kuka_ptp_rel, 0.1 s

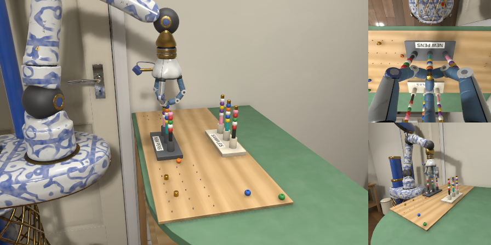R joints -61 8 -68 114 8 63 -70, 420 -11 154, 0 -1 -100, 50 87 -1, 7, tips 0 -12 132, 11 6 133, -9 5 131. Torso joints 488. Base. Camera 275 -876 446, 21 90 -37, 97 -22 1

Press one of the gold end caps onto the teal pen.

PTP_REL {A1 0.01, A2 0.08, A3 0.11, A4 0.25, A5 0.10, A6 -0.29, A7 0.02}
GRIP(0.0)
SET_thumb({thumb_x 0.0, thumb_y -3.4, thumb_z 2.5})
SET_index({index_x 3.1, index_y 2.4, index_z 2.4})
SET_middle({middle_x -2.4, middle_y 1.6, middle_z 1.6})
